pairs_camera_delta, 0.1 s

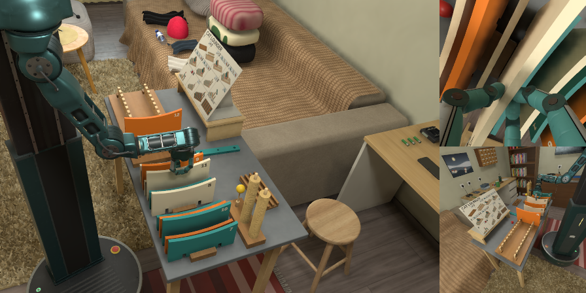R -156 96 1514, -11 74 66, 39 65 -66, 5, tips 0 -19 152, 5 3 151, -6 3 148. Base. Camera 2014, 11 -74 -66

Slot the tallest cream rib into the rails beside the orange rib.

position x=+3 y=-22 z=-19 grip=+2 thumb thumb_x=+0 thumb_y=+23 thumb_z=-12 index index_x=-23 index_y=-14 index_z=-19 middle middle_x=+17 middle_y=-10 middle_z=-13 | base forward=+0 left=+0 turn_left=+0.0
